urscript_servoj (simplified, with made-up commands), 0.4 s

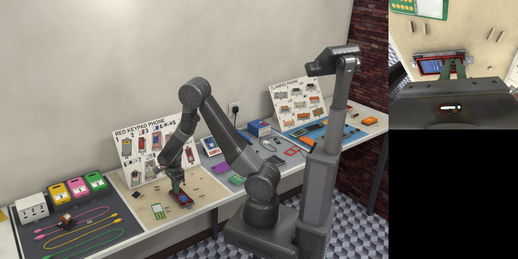R joints -5 47 100 0 33 -57, 500 -26 854, 0 0 -100, 89 -46 0, 13. Torso joints 500. Base. Camera -327 1117 1931, 47 -75 -47, -86 -51 -3
servoj([-0.0917, 0.8268, 1.7449, -0.0064, 0.5705, -1.0010])
rq_move(224)
set_torso([0.500])
set_base([0.000, 0.000, 0.0000])

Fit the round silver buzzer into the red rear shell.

servoj([-0.0922, 0.8266, 1.7445, -0.0063, 0.5716, -1.0006])
rq_move(189)
